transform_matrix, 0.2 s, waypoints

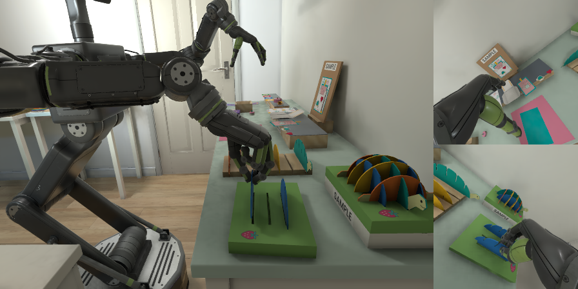R 550 -444 93, 6 -1 -100, 99 -8 6, 0, tips 15 40 124, 24 53 125, 6 52 125, -10 42 56, -22 42 51. L 575 133 286, 0 0 -100, -100 0 0, 96, tips 15 12 123, 21 -106 124, 4 -106 125, -13 -107 122, -28 -104 102. Camera 525 -885 312, -8 94 -33, 100 7 -7
right matrix: 0.078 0.995 0.064 0.550 0.997 -0.078 -0.008 -0.444 -0.003 0.065 -0.998 0.093; gripper: 0.000; thumb: 0.015 0.040 0.124; index: 0.024 0.053 0.125; middle: 0.006 0.052 0.125; ring: -0.010 0.042 0.056; little: -0.022 0.042 0.051
left matrix: 0.000 -1.000 -0.002 0.575 -1.000 0.000 0.002 0.133 -0.002 0.002 -1.000 0.286; gripper: 0.096; thumb: 0.015 0.012 0.123; index: 0.021 -0.106 0.124; middle: 0.004 -0.106 0.125; ring: -0.013 -0.107 0.122; little: -0.028 -0.104 0.102

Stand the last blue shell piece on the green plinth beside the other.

right matrix: 0.068 0.995 0.070 0.552 0.998 -0.068 -0.016 -0.445 -0.011 0.071 -0.997 0.084; thumb: 0.016 0.053 0.119; index: 0.022 0.047 0.122; middle: 0.005 0.045 0.121; ring: -0.010 0.042 0.057
